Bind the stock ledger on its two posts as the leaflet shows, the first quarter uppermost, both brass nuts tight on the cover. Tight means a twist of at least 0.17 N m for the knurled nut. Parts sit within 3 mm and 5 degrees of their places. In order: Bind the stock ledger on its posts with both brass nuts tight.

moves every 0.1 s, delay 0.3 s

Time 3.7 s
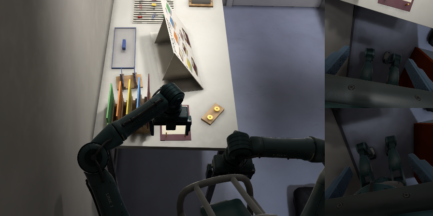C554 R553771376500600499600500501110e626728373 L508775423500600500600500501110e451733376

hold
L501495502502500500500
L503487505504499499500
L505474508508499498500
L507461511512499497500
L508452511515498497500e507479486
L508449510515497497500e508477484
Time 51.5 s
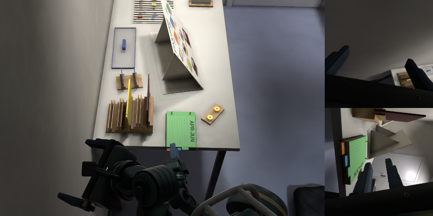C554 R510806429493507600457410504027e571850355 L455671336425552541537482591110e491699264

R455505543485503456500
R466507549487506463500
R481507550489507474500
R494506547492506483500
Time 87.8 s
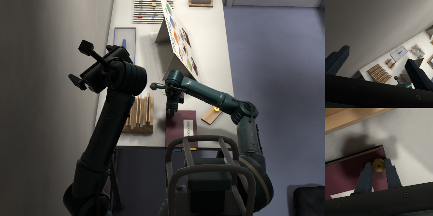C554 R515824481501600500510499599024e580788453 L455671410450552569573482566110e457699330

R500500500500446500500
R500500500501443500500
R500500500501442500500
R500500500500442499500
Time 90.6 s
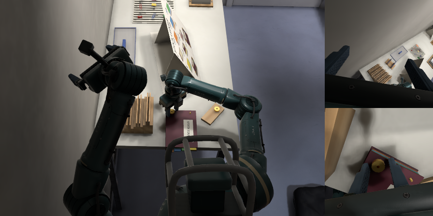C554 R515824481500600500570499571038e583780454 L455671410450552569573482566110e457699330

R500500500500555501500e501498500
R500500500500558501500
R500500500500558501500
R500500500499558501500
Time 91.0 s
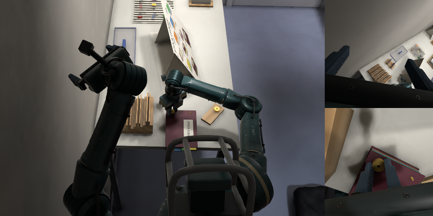C554 R515824480501600500584499555023e583780453 L455671410450552569573482566110e457699330

R500500500499558501500
R500500500500558501500
R500500500500558501500
R500500500500559501500
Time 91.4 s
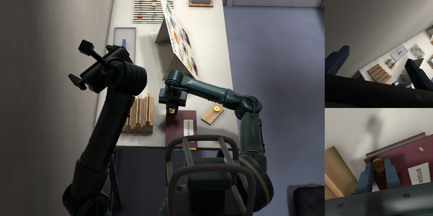C554 R515824480501600500596500472022e583780453 L455671410450552569573482566110e456699330

R501500500500559501500
R501500499500558501500
R500500499499558501500
R500500499499558501500
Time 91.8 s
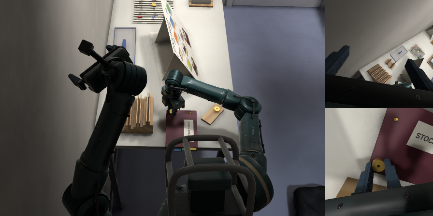C554 R515824481501600500541500409022e582781453 L455671410450552569573482566110e456699330

R500500499499558501500
R500500499499558500500
R499500500499558501500
R499500500500558501500
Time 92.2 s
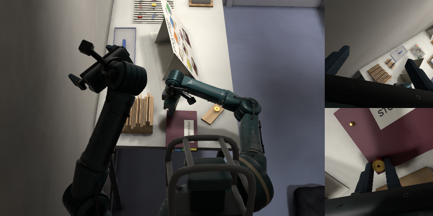C554 R515824481500600501457501410022e582782453 L455671410450552569573482566110e456699330

R499500500500558501500
R499500500499559501500
R499500500499559501500
R499500500500558501500e500501500
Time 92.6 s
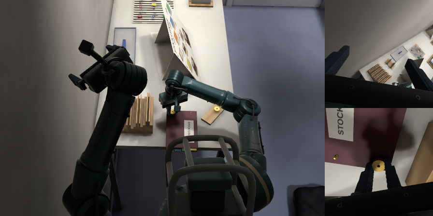C554 R515824481501600501403501474022e582784453 L455671410450552569573482566110e456699330

R499500500500558501500
R500500500500558501500
R500500500500557501500
R499500501500551501500
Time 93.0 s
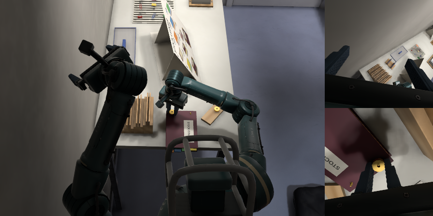C554 R515824480501600500412501548022e581785453 L455671410450552569573482566110e456699330

R499500501500542501500
R500500501500525501500
hold
hold
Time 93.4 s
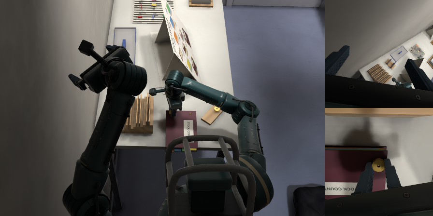C554 R515824480501600500486500599022e581787453 L455671410450552569573482566110e456699330

R500500500500500500500
hold
R500500500500497500516
R500500500500483500500
R500500500500467500500
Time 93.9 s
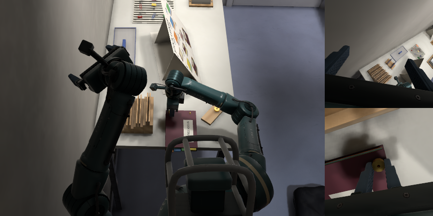C554 R515824480500600500508500600022e581787453 L455671410450552569573482566110e456699330

R501500500501454499500
R500500500501446499500
R500500500500442500500
R500500500500442500500
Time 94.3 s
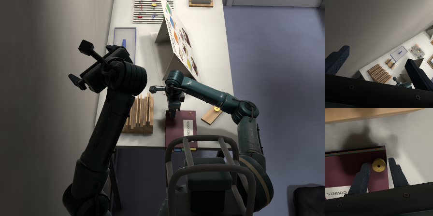C554 R515824480500600500483500599038e581787453 L455671410450552569573482566110e456699330

R500500500501442500500
R499500500501442499500
R500500500500442499500
R500500500500442499500
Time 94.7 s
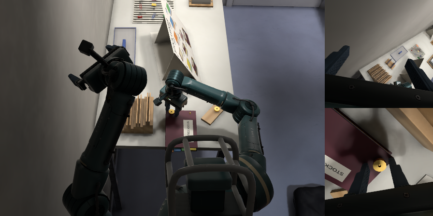C554 R515825480500600500416500554038e582785453 L455671410450552569573482566110e456699330

R500500500500442500500
R500500500500442500500
R500500500501442500500
R500500500501442500500
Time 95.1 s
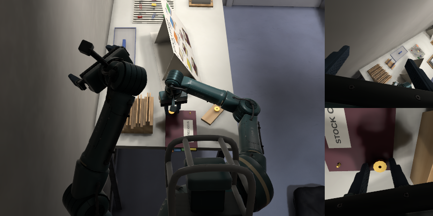C554 R515825481501600500404501471038e582784453 L455671410450552569573482566110e456699330

R500500500500442500500
R500500500500442499500
R500500500501442499500
R500500500501442500500
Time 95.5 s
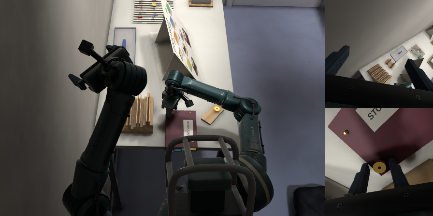C554 R515825480500600500460500408038e582782453 L455671410450552569573482566110e456699330

R500500500500442500500
R500500500500442499500
R499500500500442499500
R500500500500442500500
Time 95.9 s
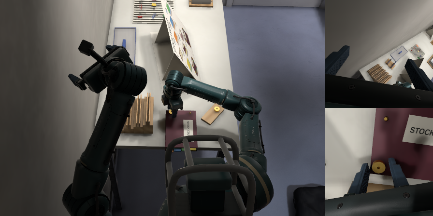C554 R515825480500600501544501410038e583781453 L455671410450552569573482566110e456699330

R500500500500442500500
R500500500501442499500
R500500500501442499500
R500500500500443499500
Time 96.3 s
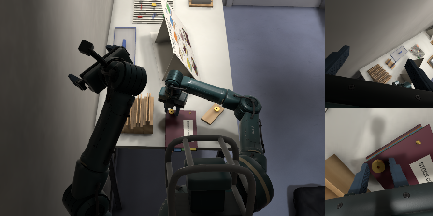C554 R514825480500600500597500475038e583780453 L455671410450552569573482566110e456699330

R500500500500449500500
R500500500500461500479
R500500500500492500500
R500500500500524500500
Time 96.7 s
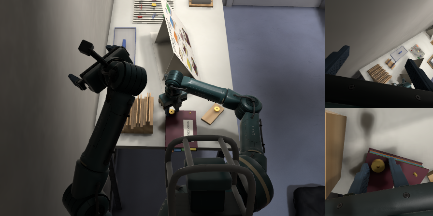C554 R515825480501600500582499557038e583780453 L455671410450552569573482566110e456699330

R500500500500545500500
R500500500500555500500
R500500500500558501500
R500500500500558501500
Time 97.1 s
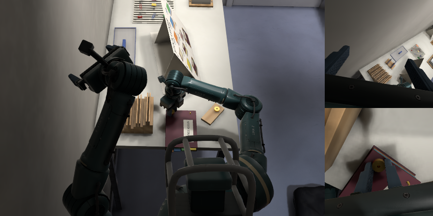C554 R515825480500600500573500569023e583779453 L455671410450552569573482566110e456699330

R501500500499558501500e501499500
R500500500499558501500
R501500500500559501500
R500500500500558501500
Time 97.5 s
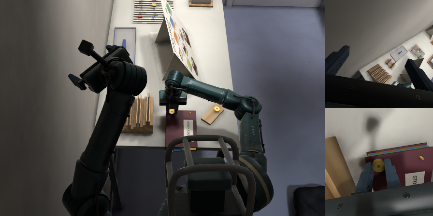C554 R514825480500600501600500503022e582781453 L455671410450552569573482566110e456699330

R500500500500558501500
R500500500500558501500
R500500499499559501500
R500500499499559501500
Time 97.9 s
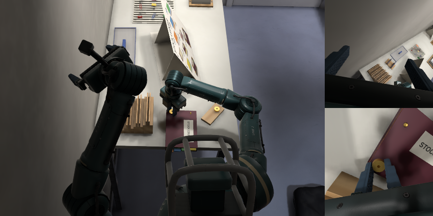C554 R515825480500600500559500419022e583781453 L455671410450552569573482566110e456699330

R500500499499558500500
R500500499499558500500
R500500499499558501500
R500500499499558501500
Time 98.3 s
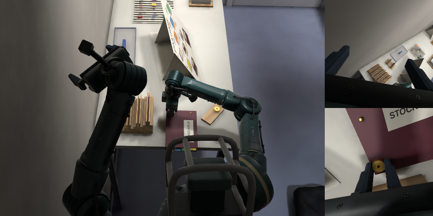C554 R515825481500600501476501403022e582782453 L455671410450552569573482566110e456699330

R500500500499558501500
R500500500500558501500
R499500500500558501500
R499500500499558501500
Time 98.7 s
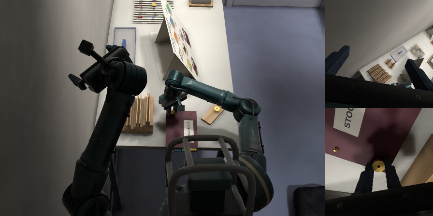C554 R515825480500600500411501455022e582784453 L455671410450552569573482566110e456699330

R499500500499558501500
R499500500500559501500e500501500
R499500500500559501500
R500500500500557501500
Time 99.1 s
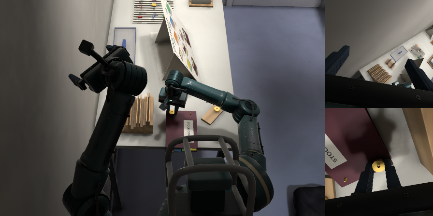C554 R515825480501600500408500538022e581785453 L455671410450552569573482566110e456699330

R500500500500551501500
R500500500500542501500
R500500501500524500500
R500500501500509500500
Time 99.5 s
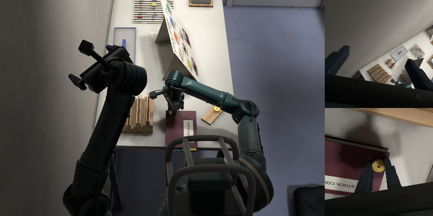C554 R515825480501600500469500595022e581786453 L455671410450552569573482566110e457699330

hold
hold
R500500500500484500516
R500500500500468500500
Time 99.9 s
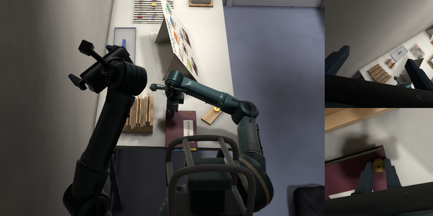C554 R515825480500600500508499600022e581787453 L455671410450552569573482566110e457699330

R500500500500457500500
R500500500500451500500
R500500500500448500500
R500500500501448500500
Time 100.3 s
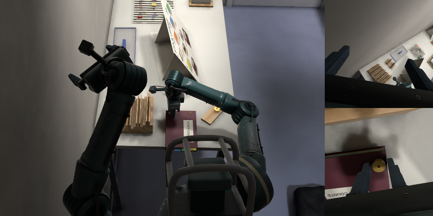C554 R515825480500600500486500599037e581787453 L455671410450552569573482566110e457699330

R500500500501448499500
R500500500501447499500
R500500500500447500500
R500500500500447500500
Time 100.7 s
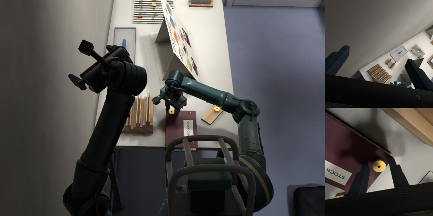C554 R515825480500600500422500563038e582785453 L455671410450552569573482566110e457699330

R500500500501447500500
R500500500501448500500
R500500500500448499500
R500500500500447499500
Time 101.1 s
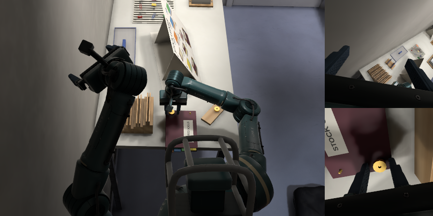C554 R515825480500600500401500489038e582784453 L455671410450552569573482566110e457699330

R500500500500447500500
R500500500501448500500
R500500500501448500500
R500500500500447499500
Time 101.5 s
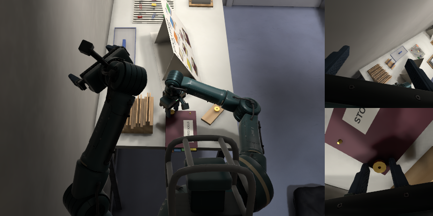C554 R515825480501600500430500429038e582783453 L455671410450552569573482566110e457699330

R500500500500447499500
R500500499500447500500
R500500499500448500500
R500500500501449500500
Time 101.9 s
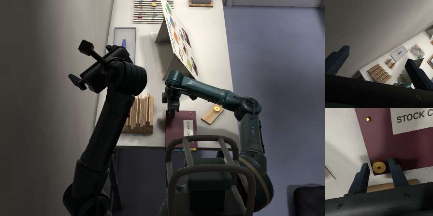C554 R515825480500600500501500400038e582782453 L455671410450552569573482566110e457699330

R500500500501454500500
R500499500500464499462
R500499500500491499500
R500500500500520500500
